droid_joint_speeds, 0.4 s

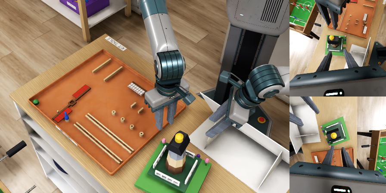R joints 115 17 -125 62 -56 79 160, 759 -179 1111, 1 0 -100, 81 -59 0, 31. L joints 95 13 -78 65 -79 84 149, 734 -31 1140, 3 -39 -92, -100 -10 1, 50. Torso joints 744. Base. Camera 1408 9 2042, -60 -24 -77, -38 93 1

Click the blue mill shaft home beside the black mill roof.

[0.00, 0.49, -0.11, 0.32, -0.19, -0.15, -0.18, 0.75, 0.02, -0.47, -0.02, -0.68, -0.02, -0.03, -0.20, 0.61, 0.000, 0.000, 0.000, 0.000]
